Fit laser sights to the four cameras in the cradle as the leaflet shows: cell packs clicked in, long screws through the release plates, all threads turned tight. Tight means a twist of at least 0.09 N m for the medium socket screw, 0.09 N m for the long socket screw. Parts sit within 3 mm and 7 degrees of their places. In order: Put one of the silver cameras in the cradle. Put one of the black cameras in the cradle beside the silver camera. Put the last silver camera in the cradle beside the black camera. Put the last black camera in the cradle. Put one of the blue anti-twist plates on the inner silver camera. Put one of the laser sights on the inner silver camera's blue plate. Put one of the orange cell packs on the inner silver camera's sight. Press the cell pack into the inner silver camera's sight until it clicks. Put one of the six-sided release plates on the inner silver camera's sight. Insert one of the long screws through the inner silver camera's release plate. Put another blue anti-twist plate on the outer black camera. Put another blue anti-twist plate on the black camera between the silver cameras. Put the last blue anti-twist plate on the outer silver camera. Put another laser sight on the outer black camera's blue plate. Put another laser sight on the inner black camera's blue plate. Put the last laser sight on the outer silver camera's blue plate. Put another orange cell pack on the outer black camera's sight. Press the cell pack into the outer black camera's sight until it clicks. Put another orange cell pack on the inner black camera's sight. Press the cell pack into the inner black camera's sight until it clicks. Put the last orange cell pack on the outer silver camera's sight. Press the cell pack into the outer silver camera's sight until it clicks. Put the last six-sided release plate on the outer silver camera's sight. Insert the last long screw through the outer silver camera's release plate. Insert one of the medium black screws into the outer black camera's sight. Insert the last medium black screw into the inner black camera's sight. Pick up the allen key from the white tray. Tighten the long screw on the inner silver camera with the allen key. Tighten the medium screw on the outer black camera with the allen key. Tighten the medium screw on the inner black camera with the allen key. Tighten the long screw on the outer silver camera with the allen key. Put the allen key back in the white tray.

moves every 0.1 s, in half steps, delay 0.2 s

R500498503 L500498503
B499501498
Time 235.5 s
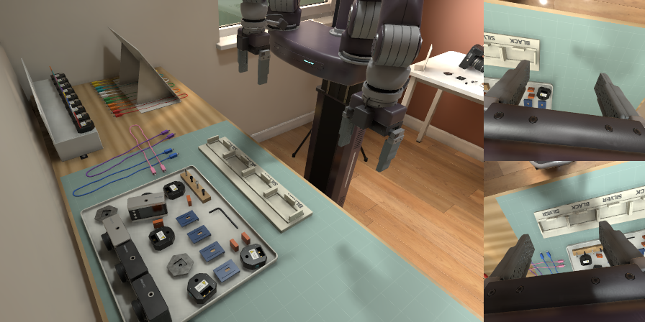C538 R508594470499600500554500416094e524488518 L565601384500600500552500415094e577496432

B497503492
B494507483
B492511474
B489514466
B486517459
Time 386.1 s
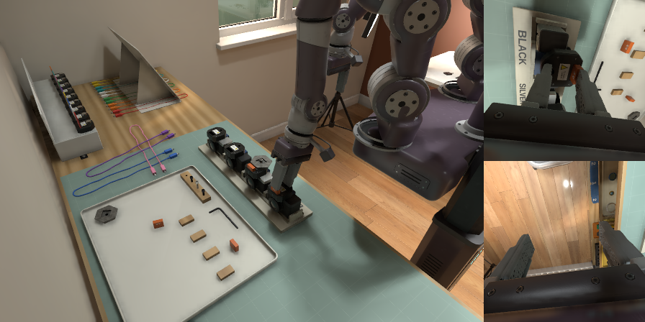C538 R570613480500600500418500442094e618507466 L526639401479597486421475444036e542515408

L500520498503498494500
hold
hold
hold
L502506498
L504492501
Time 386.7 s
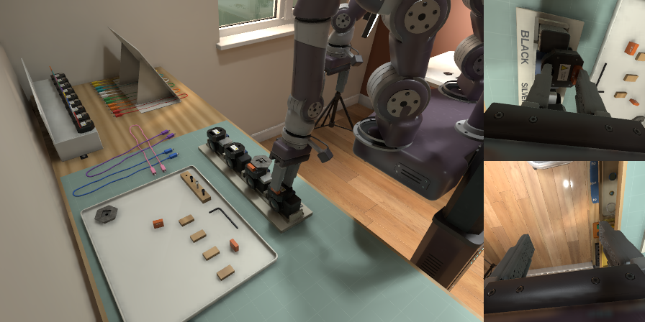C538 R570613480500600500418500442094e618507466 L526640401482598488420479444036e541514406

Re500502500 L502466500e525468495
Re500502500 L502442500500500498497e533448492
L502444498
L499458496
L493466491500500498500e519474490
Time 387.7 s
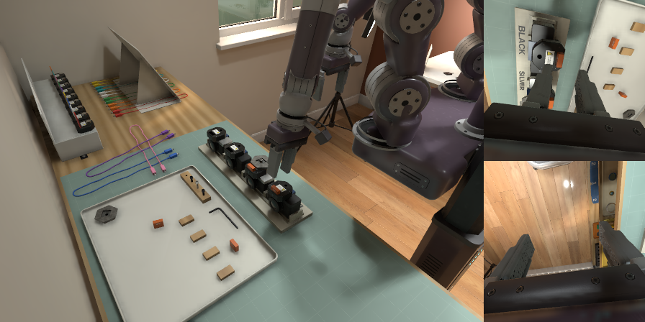C538 R570613480500600500418500442094e619508466 L522626396487599490420484443035e546502401

L443534440499500490500
L438538433500500488500
L438540435502498486500
L443540442502498488500
L456546454499500492500
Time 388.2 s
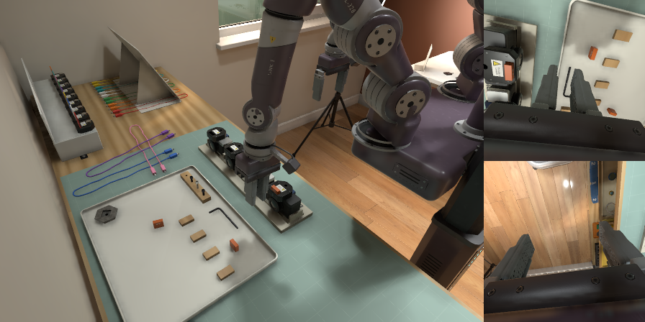C538 R569613480500600500418500442094e620508466 L507636381499600491419493442022e529512390

L472556468499500496500
L486556482498500498500
L495548493
L502530498
L504512501
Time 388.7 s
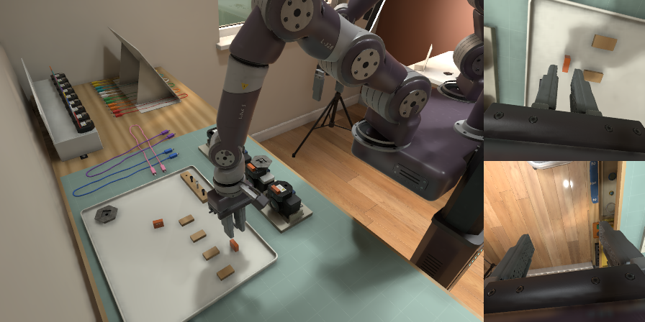C538 R569613480500600501418500442094e620508466 L496650370507599492419501441022e517528381

hold
hold
hold
hold
L500498498
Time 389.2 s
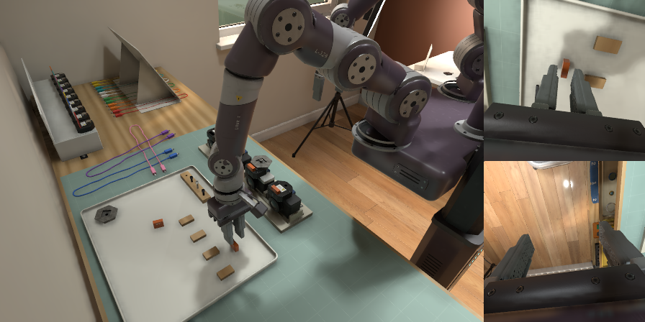C538 R569613480500600501418500442094e620508466 L496654370507599491419500441022e515531381

hold
L500498498
hold
L502498500
hold
L504504501
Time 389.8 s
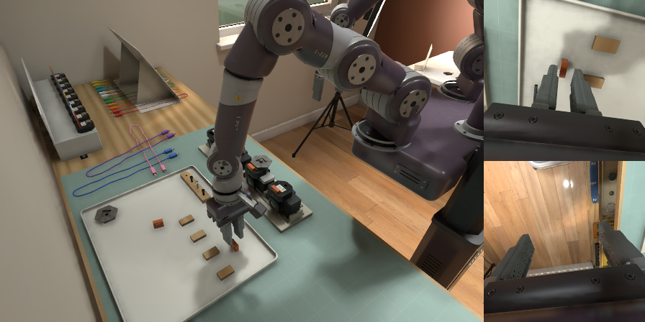C538 R569613480500600501418500442094e620508466 L495654370507599491419500441022e515532381

L504518501
L504526501502502500500
L502524500
L502516500
L504506501
L504500503500500500478
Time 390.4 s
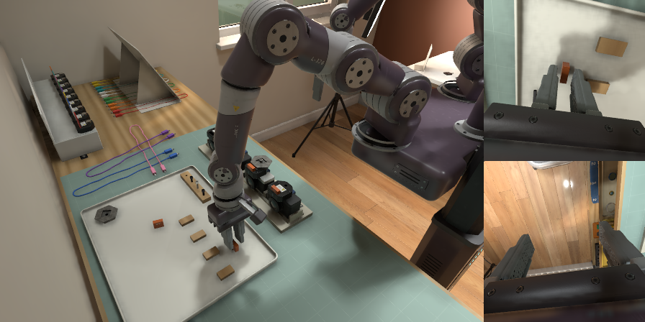C538 R569613480500600501418500442094e620508466 L496659370507599492419501442022e513536380

hold
L502498500
hold
hold
hold
L502488500
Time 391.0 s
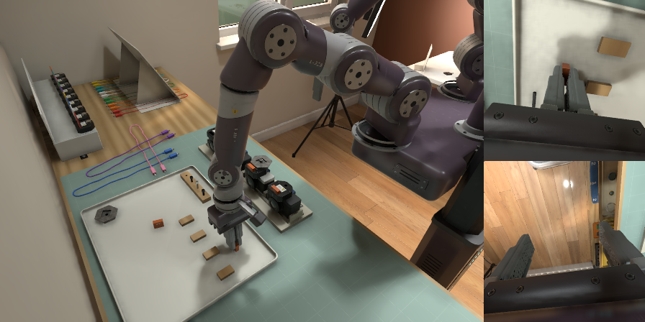C538 R569613480500600501418500442094e620508466 L496660370507599492419501442009e512537380

L502466502
L502450514
L501446534
L499450556
L496456578500500500500
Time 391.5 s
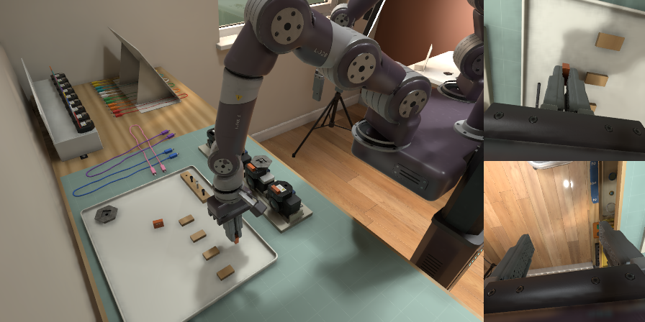C538 R569613480500600501418500442094e620508466 L496652372507599492419501442009e515531381

L495460596
L496458608
L495456614
L495456612
L495456614
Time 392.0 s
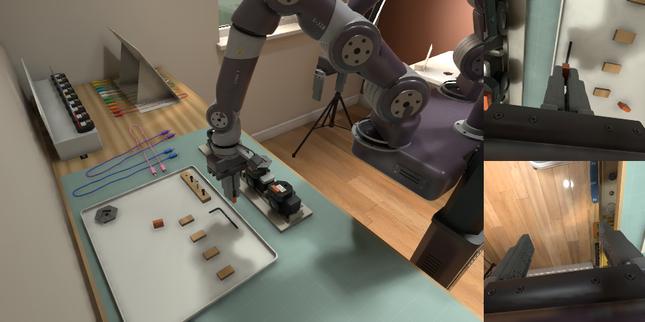C538 R569614480500600501418500442094e620508466 L494640397506599491419500442009e519521399

L495456614
L495456610502502498500
L496458602
L498468593
L498482578
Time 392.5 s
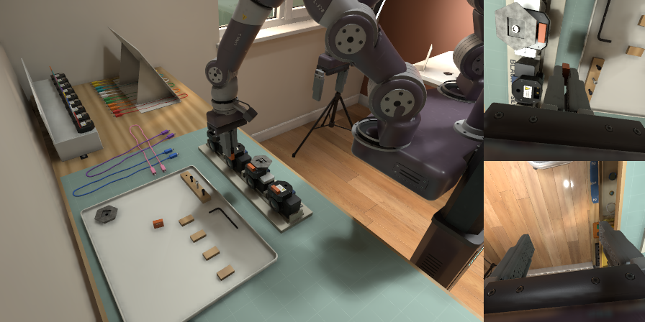C538 R569614480500600501418500442094e619508466 L493629427507599491418500442009e527516417

L498502562
L499530540
L499544522
L501542508
L502528500
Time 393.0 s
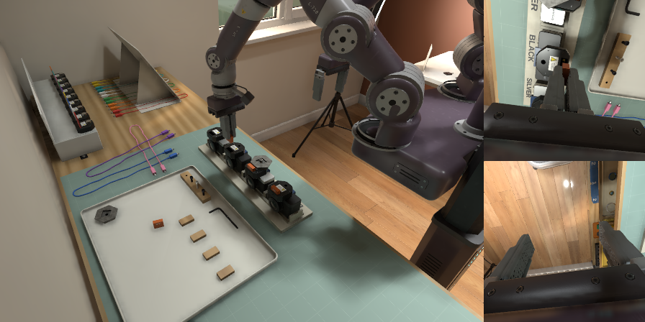C538 R569614480500600501418500442094e619508466 L492630444507599491418501442009e528519427

hold
hold
hold
hold
L502502498500500502500
L502506498
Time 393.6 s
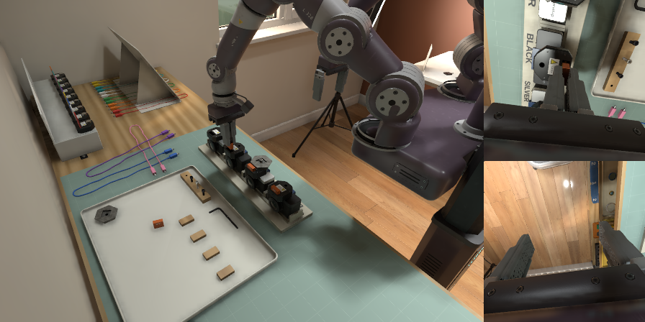C538 R569614480500600501418500442094e620508466 L492635444507599492418501442009e525523429

L502508498
L502510500
L502508500
L504504499
hold
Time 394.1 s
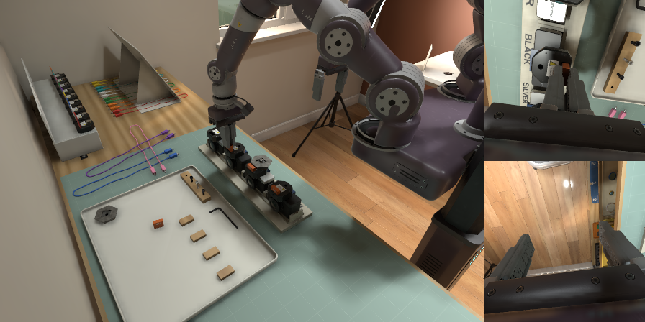C538 R569614480500600501418500442094e620508466 L492637444506599492418500442009e524524430

hold
hold
hold
L502498500500502500529
hold
hold
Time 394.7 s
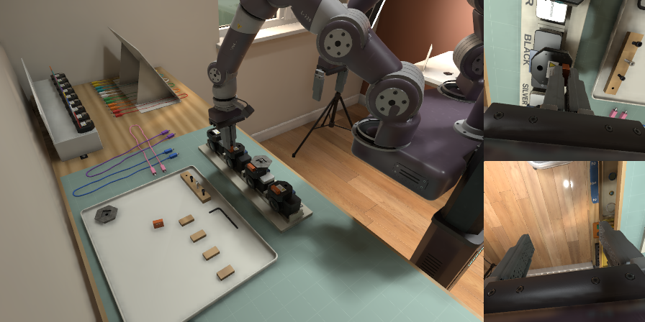C538 R569614480500600501418500442094e620508466 L492638444506599492418500443011e524525430

hold
L502496498
L502484498
L504470501499500504500
L506474503496500512500
L510484503491500521500
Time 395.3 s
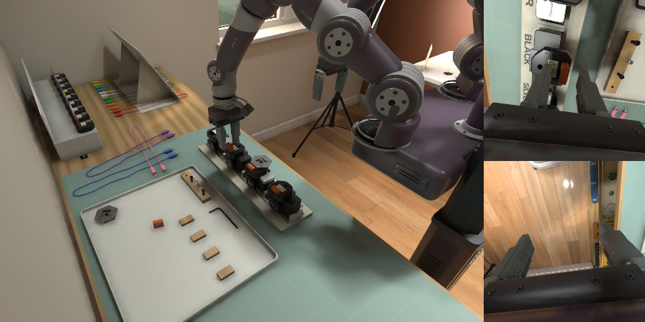C538 R569614480500600501418500442094e620508466 L492636444506599492418500443038e524524429

L513494506483502534500
L517498508480502542500
L517498512485502540500
L515500510487502535500
L509508505491502523500
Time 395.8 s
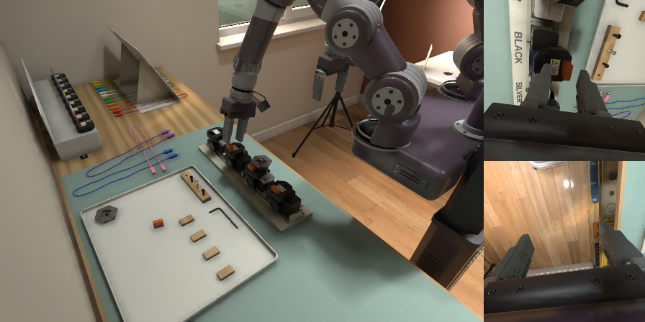C538 R569614480500600501418500442094e620508466 L494634446478595480421470446038e533518435

L504514503496502514500
L502510500
hold
hold
hold
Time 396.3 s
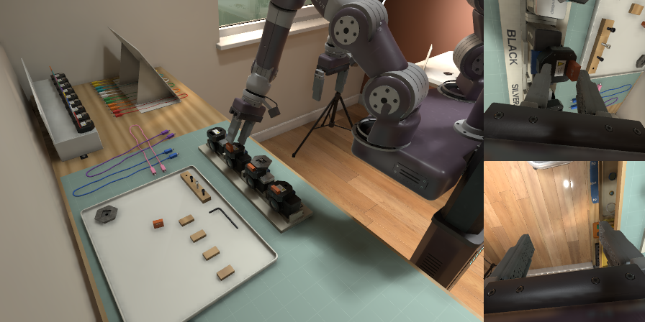C538 R569614480500600501418500442094e619508466 L495636447463590475426456449038e537521442

L502502498
L502506498500498500500
L500508498
L500508498500500498500
L500508498503500494500
L500512498505500493500
